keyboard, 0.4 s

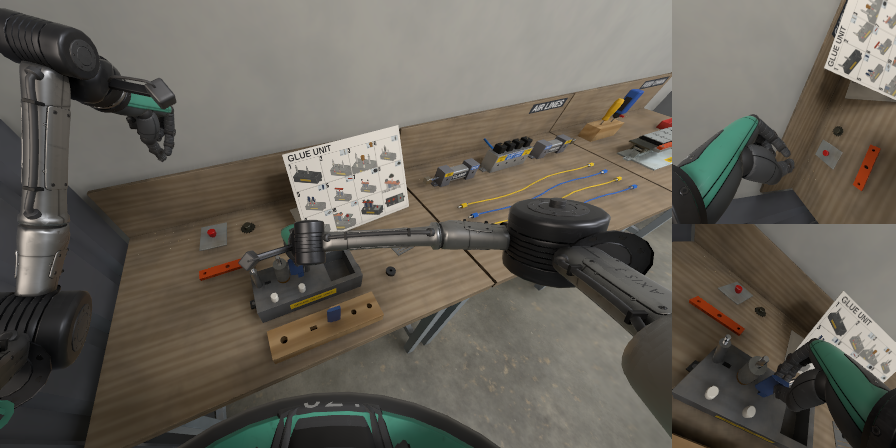R -99 502 347, -2 100 5, -37 -5 93, 3, tips 15 35 124, 23 53 125, 6 54 125, -10 43 56, -22 42 51. L -337 257 428, -26 97 3, -10 0 -99, 0, tips 15 -38 124, 16 -56 125, 7 -43 75, -10 -40 66, -22 -39 60. Base. Head -2 47. Camera 658, 0 74 68, 100 0 0

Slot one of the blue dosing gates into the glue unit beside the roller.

R> a3 f2 w8 x3
